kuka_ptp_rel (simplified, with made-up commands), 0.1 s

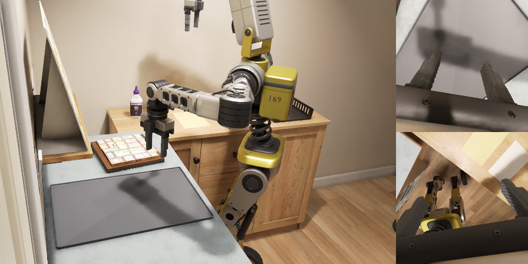R joints -24 140 54 84 -45 107 -144, 387 -253 451, 0 0 -100, 0 -100 0, 110. L joints 61 106 -62 131 -84 85 -86, 264 402 156, 1 0 -100, -92 39 0, 60. Torso joints 453. Base. Camera -180 1444 756, 25 -87 -42, -95 -31 7

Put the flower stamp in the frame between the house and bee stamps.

END
